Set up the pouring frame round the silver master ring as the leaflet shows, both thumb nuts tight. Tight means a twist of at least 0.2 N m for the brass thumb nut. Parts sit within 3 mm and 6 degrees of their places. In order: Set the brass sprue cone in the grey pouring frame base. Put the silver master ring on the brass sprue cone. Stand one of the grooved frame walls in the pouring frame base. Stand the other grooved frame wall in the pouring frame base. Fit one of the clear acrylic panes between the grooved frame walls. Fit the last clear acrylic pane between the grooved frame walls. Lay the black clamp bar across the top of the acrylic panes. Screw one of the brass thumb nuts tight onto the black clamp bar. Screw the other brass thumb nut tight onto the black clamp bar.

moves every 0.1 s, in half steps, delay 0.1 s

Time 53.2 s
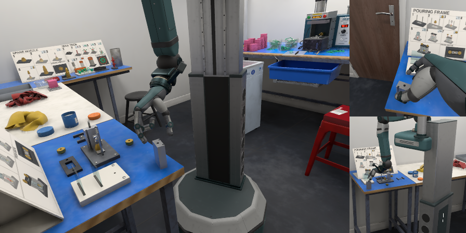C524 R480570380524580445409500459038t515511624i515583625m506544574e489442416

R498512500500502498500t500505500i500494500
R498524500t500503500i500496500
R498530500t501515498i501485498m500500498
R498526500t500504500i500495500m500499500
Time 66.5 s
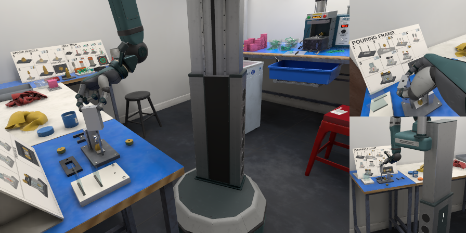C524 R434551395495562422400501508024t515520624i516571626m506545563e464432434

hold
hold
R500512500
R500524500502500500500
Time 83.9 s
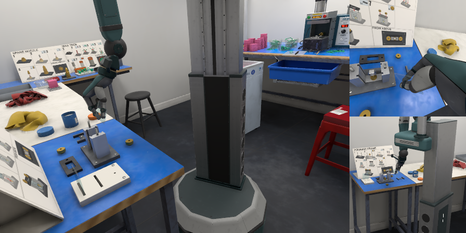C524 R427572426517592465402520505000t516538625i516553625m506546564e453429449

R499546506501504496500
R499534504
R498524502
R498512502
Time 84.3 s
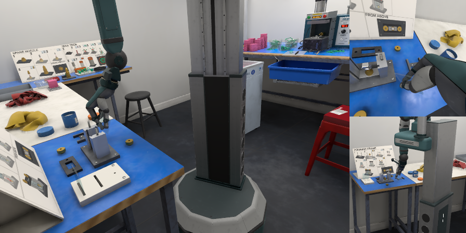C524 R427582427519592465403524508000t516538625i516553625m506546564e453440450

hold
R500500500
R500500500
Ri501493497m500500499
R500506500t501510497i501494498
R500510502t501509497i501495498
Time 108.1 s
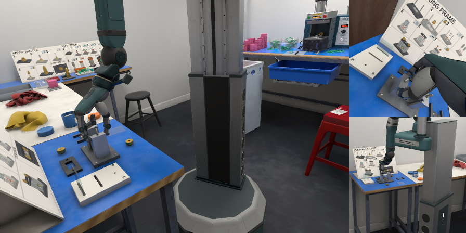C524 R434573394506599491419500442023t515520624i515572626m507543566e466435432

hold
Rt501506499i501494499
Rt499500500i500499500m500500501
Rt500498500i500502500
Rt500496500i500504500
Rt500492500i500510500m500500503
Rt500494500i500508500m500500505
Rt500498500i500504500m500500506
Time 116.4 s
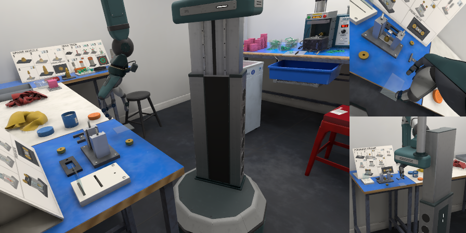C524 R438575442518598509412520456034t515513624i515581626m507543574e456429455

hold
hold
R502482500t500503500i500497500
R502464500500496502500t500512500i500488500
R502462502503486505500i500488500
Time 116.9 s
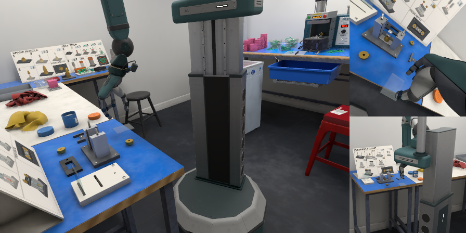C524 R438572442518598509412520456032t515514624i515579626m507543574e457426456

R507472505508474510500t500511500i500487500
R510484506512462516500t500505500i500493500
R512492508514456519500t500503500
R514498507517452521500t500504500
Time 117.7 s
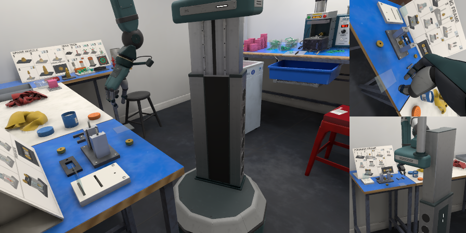C524 R440567445485595528441514421008t515529624i516562625m507543574e459423454

R514500509520454524500
R515502511520456526500
R515502511522456526500
R515500511522456526500
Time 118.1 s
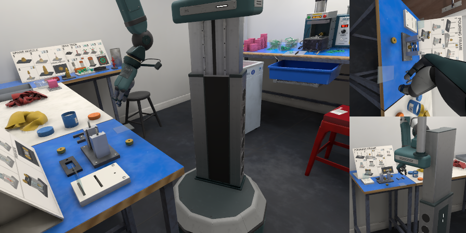C524 R442566447459585532467518407009t515530624i515563626m507543574e459427451

R515500511522458528500
R513502513522460528500
R511502514524460527500
R513504512526460527500
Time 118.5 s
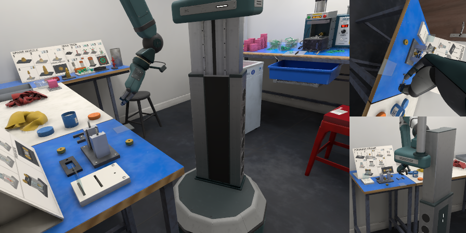C524 R445566450432568527493532405009t515530624i515563626m507543574e457435448

R512508508530460524500
R510510506531460522500
R510510506531460522500
R510510508531462522500
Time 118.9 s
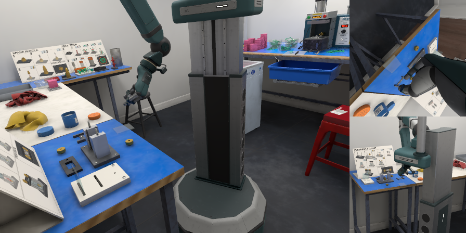C524 R446566451416552519511549413009t515530624i515563626m507543574e457440447

R508510508531462522500
R508510507531462522500
R508510508531462522500
R508508508531464522500
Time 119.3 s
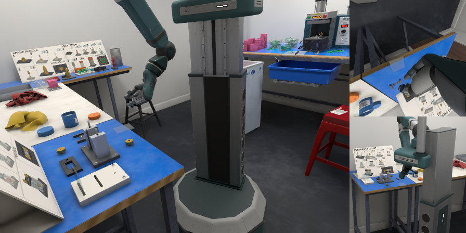C524 R448568452406533501524572435009t515530624i515563626m507543574e456449446

R508508508531464522500
R508510508533466519500
R506508509533466519500
R506508509533466521500
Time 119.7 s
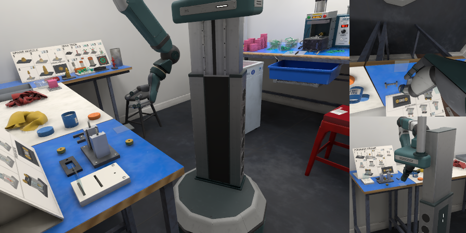C524 R449569452403522485526586457009t515530624i515563626m507543574e455454446

R506508507531468522500
R506508507529470518500
R504512507526476515500
R506528507517484511500
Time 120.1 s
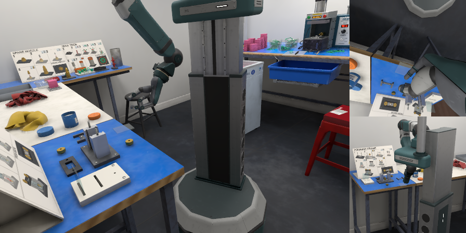C524 R451570453407513465519597486009t515530624i515563626m507543574e454461448

R507546505508492507500
R507558505
R507562503
R505564503
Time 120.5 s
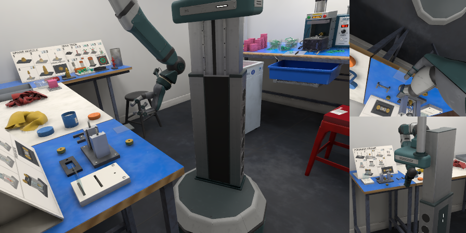C524 R452579454409511461515599492009t515530624i515563626m507543574e454470449

R502560500
R500548498
R498536498
R498520500
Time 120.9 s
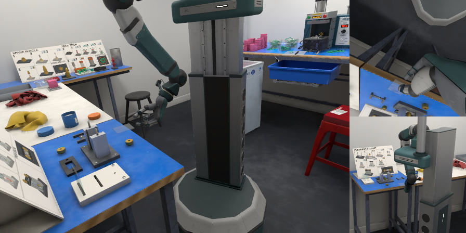C524 R452591454409511461515599492009t515530624i515563626m507543574e456481450

hold
hold
hold
R492498493
R483496489
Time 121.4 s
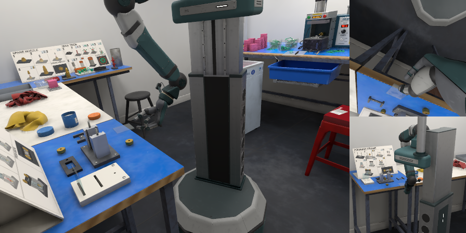C524 R452593454409511461515598492009t515530624i515563626m507543574e456483450

R477496487
R475498489502500500500
R477500489
R482500492
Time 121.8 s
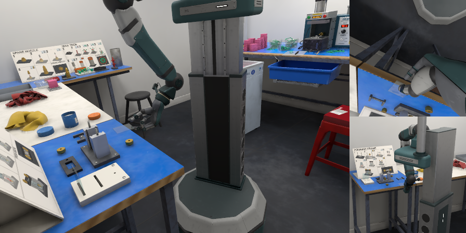C524 R448593452409511461515598492009t515530624i515563626m507543574e456480450

R489500494
hold
hold
hold
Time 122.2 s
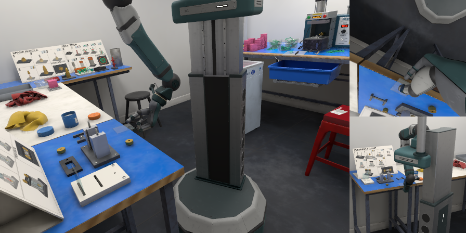C524 R445593451409512461516598493009t515530624i515563626m507543574e455478450

Rt500505500i501493500
hold
Rt500505500i501493499
Rt500505500i501493499
Rt500504500
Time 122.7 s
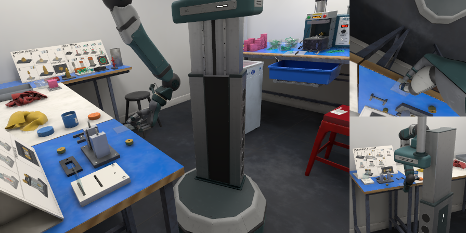C524 R445593451409512461516598493000t515535624i516556626m507543574e455478450

Rt500505500i500496500
Rt500502499i500499499
Rt501506498i501494498m500500499
Rt501510496i502490496m500500497
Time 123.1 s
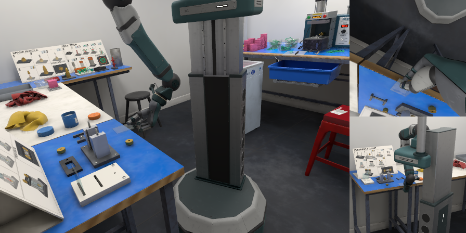C524 R445593451409512461516598493000t515537625i516554626m507543574e455478450

Rt501511496i502489495
Rt501511496i502488495m500500497
Ri502489496m500500497
Rm500500497
Rm500500497
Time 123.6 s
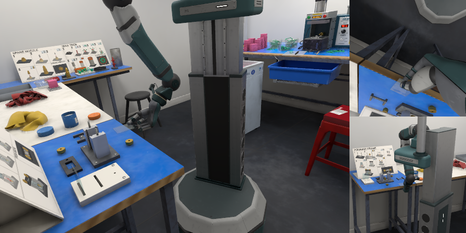C524 R445593451409512461516598493000t515539624i517553625m507543569e455478450

hold
Rm500500497
hold
R500494500
R500484500m500501498
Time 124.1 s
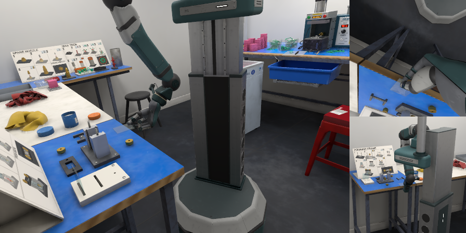C524 R445593451409512461516598493000t515539624i517552625m507543565e455478450

R498472500
R498464498
R490456492
R480450484
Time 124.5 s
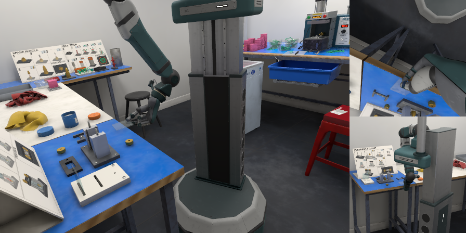C524 R445587450409512461516598493000t515539624i517552625m507544563e454471449

R473444477498500500500
R470440474495502497500
R474450477489508494500
R484466481481516490500
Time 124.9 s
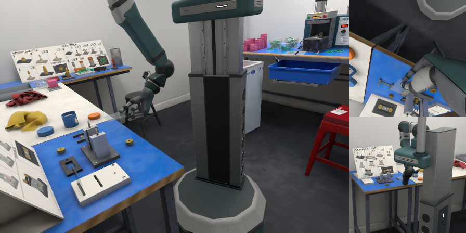C524 R439575446409512461517598490000t515539624i517552625m507544563e454456447

R491480486476522485500
R494486489474526483500
R496486491474528483500
R495486489473528481500
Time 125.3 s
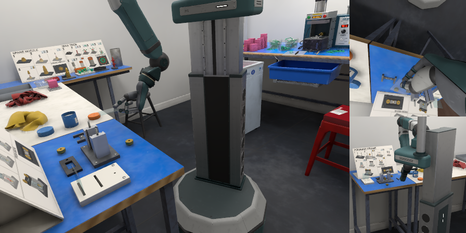C524 R437571444405516473523594473000t515539624i517552625m507544563e455451446

R495486487473528481500
R493486487474528483500
R494486489474528483500
R495484489473528481500t502510497m500501499
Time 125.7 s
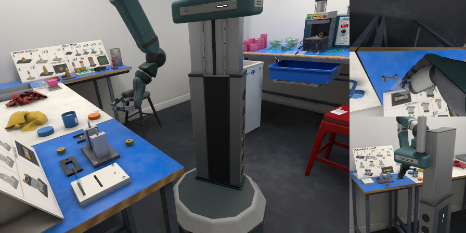C524 R436569442404524488527583451000t515539624i517552625m507544563e457445445

R495484489473530481500
R494486489473530481500
R494484489473530481500
R494484489473530481500
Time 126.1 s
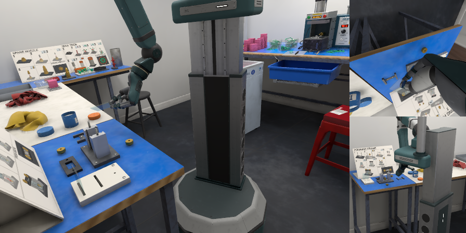C524 R435566440408538504524566428000t516538624i517552625m507545562e459437445

R492484490473530481500
R492486490475530481500
R492486490475530481500
R492484490474532483500
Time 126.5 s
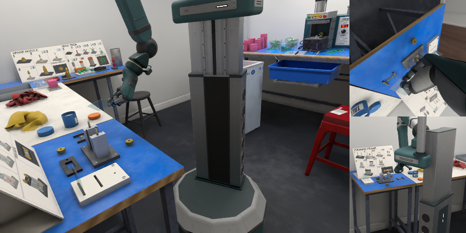C524 R434563439415550515515551415000t516538624i517552625m507545562e460432446

R492486492474532483500
R492488492473532481500
R492490492473532481500
R492492492474532483500
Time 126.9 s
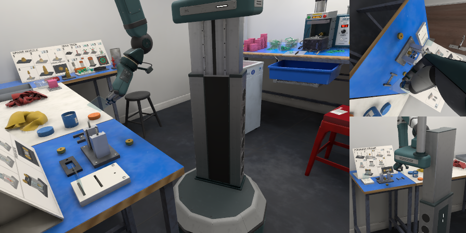C524 R433561438426564523500533406000t516538624i517552625m507545562e461427447

R492494492474532483500
R490492492473534481500
R490492492473534481500
R490492494473534481500
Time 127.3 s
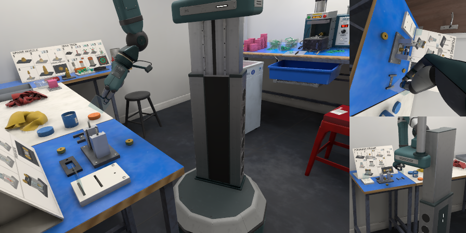C524 R431560436443579525476514404000t516538624i517552625m507545562e462424449

R490494494476534483500
R490492494474534483500
R490494494474534483500
R490494494474534483500
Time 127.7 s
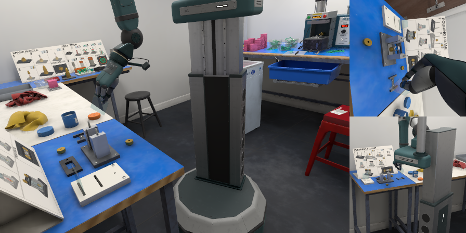C524 R430559434458588522457502410000t516538624i517552625m507545562e462422450

R491494496474534483500
R491494496474534483500
R491494496474534483500
R491494496474536483500
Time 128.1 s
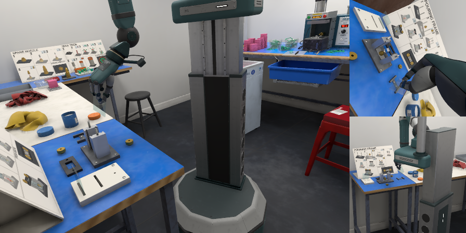C524 R429558433476596512433492426000t516538624i517552625m507545562e461420452

R491494496474534485500
R491494496474534485500t503511497
R493496497479530486500
R496498499483522489500
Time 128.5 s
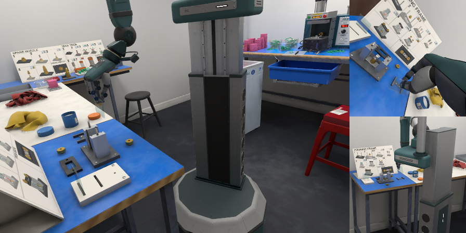C524 R427557431488599498416489447000t516538624i517552625m507545562e461420454

R498498500490514494500
R498498500496506499500
hold
hold
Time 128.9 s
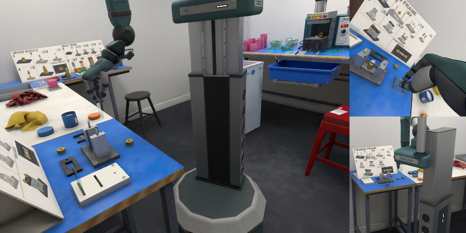C524 R427557431492599493411489455000t517538625i517552625m507545562e461420454

R500488492500500500500
R498472482500498498500
R496456464497498497500
R494446446495498495500
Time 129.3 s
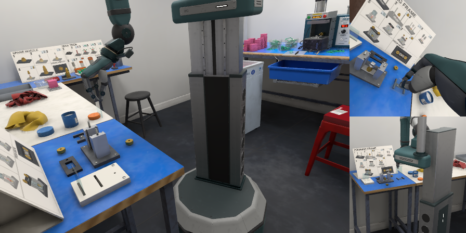C524 R427554429492599492412489454000t517538625i517552625m507545562e462417454

R496446427494496493500
R498452415494496491500
R502470405494496491500
R505486403494494491500
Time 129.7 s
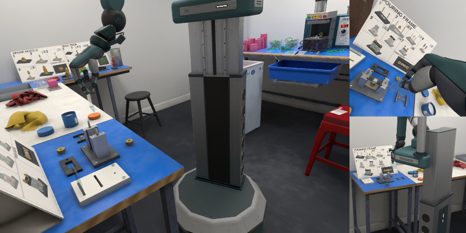C524 R426544416497599488412492453000t517538625i517552625m507545562e470409451

R508508416494494493500
R507524437497496495500
R506542464497498497500
R503550485
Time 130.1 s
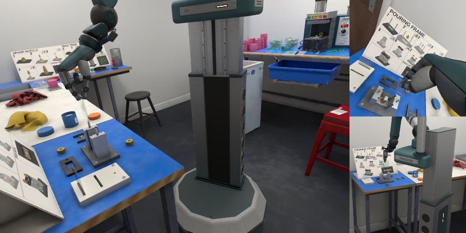C524 R427544399503599485414495450000t517538625i517552625m507545562e473412444

R503546495
R502534500
hold
R500506502
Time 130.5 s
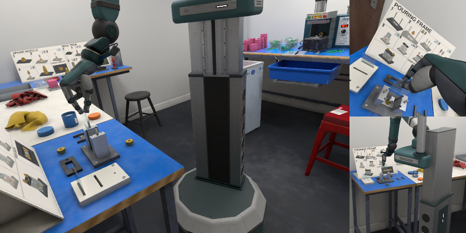C524 R428554397503599485414495450000t517538625i517552625m507545562e470420441

hold
R500500500
hold
hold
R500500500
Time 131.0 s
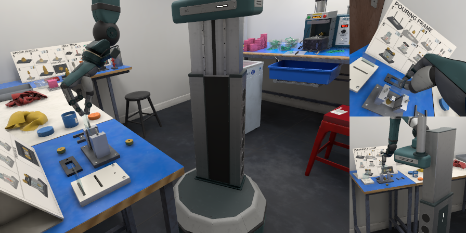C524 R428554397503599484414495450000t517538625i517552625m507545562e470420441

R498502498502498500500t501511496
hold
hold
hold
R500502500
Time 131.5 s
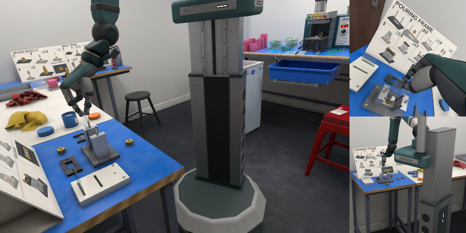C524 R427554397503599485414495449000t516539624i517552625m507545562e470421440

R500504500
R500506500
R500506500
hold
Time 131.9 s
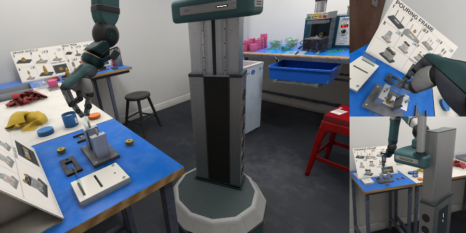C524 R427555396504599485414495449000t516539624i517552625m507545562e469421440

hold
hold
R502508502500498502500t501508497i501491496
R502516502t501507498i500492497
R502526500498498502500t501507498i500493498
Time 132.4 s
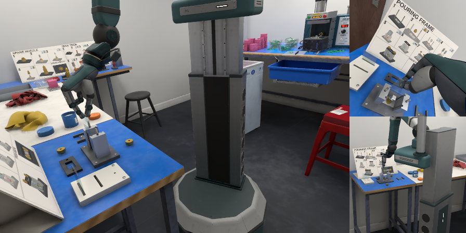C524 R428557397503599486415495448000t516538624i517552625m507545562e469422440

R500536500t501506498i501494498
R500544502i501494498m500500501
R500546500500500500500t501505498
R500544500i501495498m500499502
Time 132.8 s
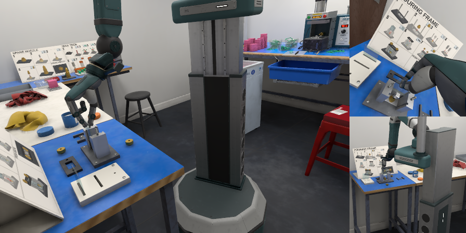C524 R428566397502599485415494448000t516537624i517552625m507545563e467431438

R500540500
R500532502
R500522500m500500501
R500510500
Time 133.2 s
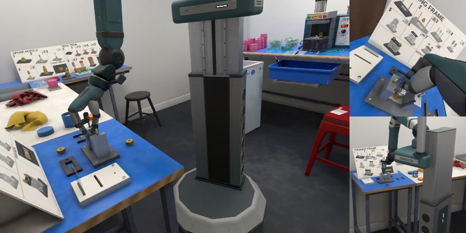C524 R428572397502599485415494448000t516538624i517552625m507544565e465436436

hold
Rm500500501
hold
Rt500504499i500496499
Rt500501500i500499500
Rt500499500i500501500m500500499
Rt500497500i500503500
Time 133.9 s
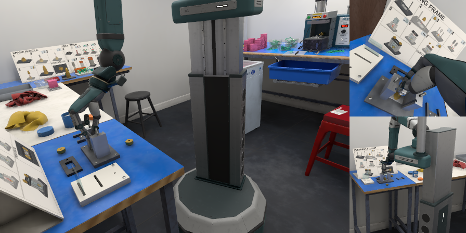C524 R428573396502599485415494448000t516537624i517553626m507544566e465437436

Rt500495500i500505500
Rt500492500i499510500m500500502
Rt500495500m500501504
Rm500501504
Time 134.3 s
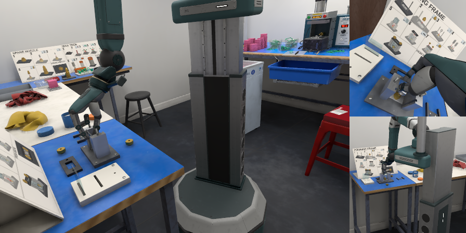C524 R428573397502599485415494448004t516532624i517558625m507544566e465437436

Rt499500500i499502500m499499506
hold
R500498500m500499504
R500484500m500500502
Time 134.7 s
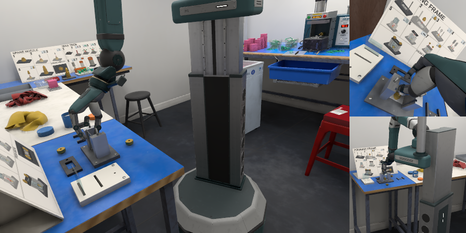C524 R428573397502599485415494448009t515530624i515564625m506544573e465437436

R500466500
R500448500
R501442494498498502500
R503450475490496510500
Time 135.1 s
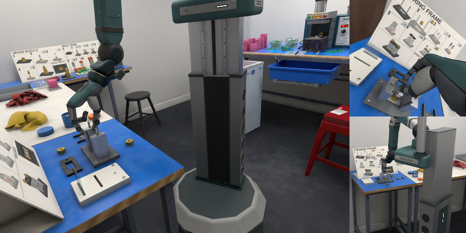C524 R428565396502599485415494448009t515530624i515564625m506544574e467429438

R504466454480494521500
R507482437466492532500
R513494430460490540500
R515502429463490535500
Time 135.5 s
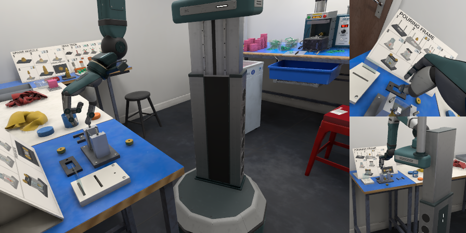C524 R428558386486594468421470447009t515530624i515564625m506544574e470434433

R513506430472490522500
R513508430489490506500
R513510430507490492500
R512512424525490476500
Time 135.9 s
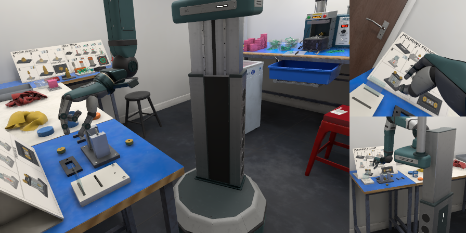C524 R430559373477586454429453448009t515530624i515564625m506544574e472442428

R513516419537490465500
R514522425538492467500
R515530439531492475500
R510534463517496486500
